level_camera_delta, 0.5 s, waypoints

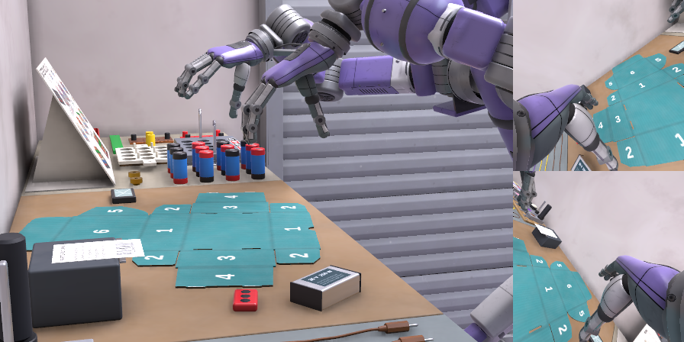R -87 167 1408, -43 90 -10, -70 -40 -58, 96, tips 15 -12 123, 21 106 124, 4 106 125, -13 107 122. L 44 180 1127, 0 100 0, 97 0 23, 96, tips 15 12 123, 21 -106 124, 4 -106 125, -13 -107 122. Base. Camera 1197, 0 21 98, 100 1 0

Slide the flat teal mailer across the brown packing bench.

R532530514497521465500t500500500i500500500m500500500r500500500 L500500500
